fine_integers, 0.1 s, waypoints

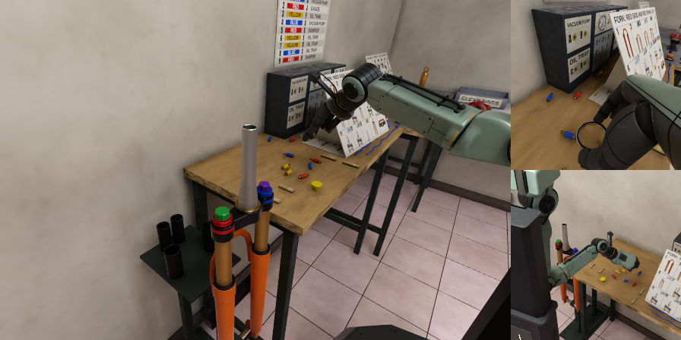R 473 -264 320, 51 -2 -86, -3 -100 1, 29, tips 20 23 149, 19 88 150, 8 54 75, -14 51 67. Base. Camera 300 551 622, 35 -80 -48, -91 -42 3
47339,-26410,31966,30182,-408,8193,2895,1975,2301,14889,1916,8808,15010,821,5404,7536,-1359,5138,6690,0,0,0

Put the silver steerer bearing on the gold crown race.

48385,-24044,33868,30662,3178,8488,1342,1993,3655,14688,2073,7502,14792,820,5406,7527,-1356,5141,6683,-1,-2,0
